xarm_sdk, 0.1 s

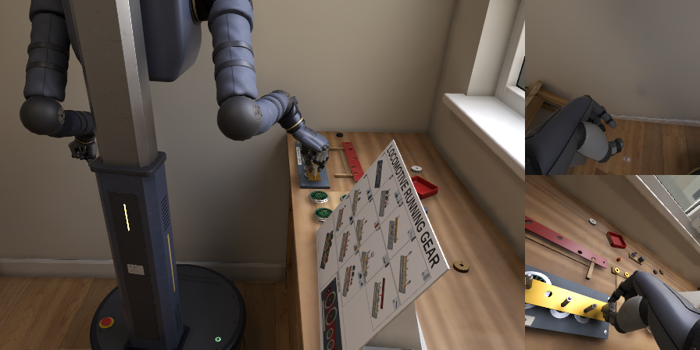R 121 -458 816, -2 -3 -100, -10 -99 3, 2, tips 16 36 124, 15 61 125, 7 45 62, -10 43 56, -22 42 51. L 204 317 706, 0 0 -100, -70 -72 0, 10, tips 15 -29 124, 15 -64 126, 6 -44 74, -10 -40 66, -22 -39 59. Base. Camera -1017 -492 1418, 86 14 -49, 17 -99 1
right.set_servo_cartesian([121.3, -457.7, 816.5, 178.0, 0.7, -5.9])
right.set_gripper_position(16)
right.move_thumb(15.6, 36.1, 124.1)
right.move_index(15.5, 60.6, 125.1)
right.move_middle(6.8, 45.1, 62.3)
right.move_ring(-9.8, 42.6, 55.9)
right.move_little(-22.2, 41.9, 50.8)
left.set_servo_cartesian([203.8, 317.1, 706.1, 179.8, -0.1, -44.2])
left.set_gripper_position(89)
left.move_thumb(14.8, -29.0, 124.1)
left.move_index(15.0, -64.2, 125.6)
left.move_middle(6.0, -43.7, 74.5)
left.move_ring(-10.0, -40.3, 66.0)
left.move_little(-21.6, -38.8, 59.5)
base.move(0.0, 0.0, 0.0)

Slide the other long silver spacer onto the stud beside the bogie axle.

right.set_servo_cartesian([121.3, -457.8, 811.5, 178.0, 0.6, -5.9])
right.set_gripper_position(0)
right.move_thumb(17.7, 50.1, 119.1)
right.move_index(17.3, 48.0, 120.8)
right.move_middle(6.7, 45.1, 62.2)
right.move_ring(-9.9, 42.3, 56.1)
right.move_little(-21.7, 41.5, 50.7)
left.set_servo_cartesian([203.6, 317.0, 706.6, 179.8, -0.1, -44.2])
left.move_thumb(14.8, -28.5, 124.2)
left.move_index(15.2, -63.9, 124.7)
left.move_middle(5.9, -43.7, 73.7)
left.move_ring(-10.0, -40.3, 66.1)
left.move_little(-21.3, -39.1, 59.0)
